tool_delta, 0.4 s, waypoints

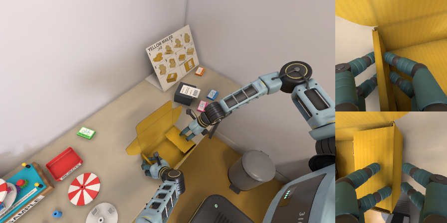R 117 733 396, -42 91 0, 65 30 70, 32, tips 19 -24 131, 19 24 131, -19 24 131, -19 -7 119. L -59 774 268, -48 67 56, 82 13 55, 4, tips 19 -5 127, 19 -25 130, -19 -17 131, -19 3 128. Base. Camera 1595, 2 80 60, 100 -3 0

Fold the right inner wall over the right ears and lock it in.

R503501504502497500501i500501500m500500500r500451512 L501499505500500500496t499488492i500525491m500536480r500475482 B500500501
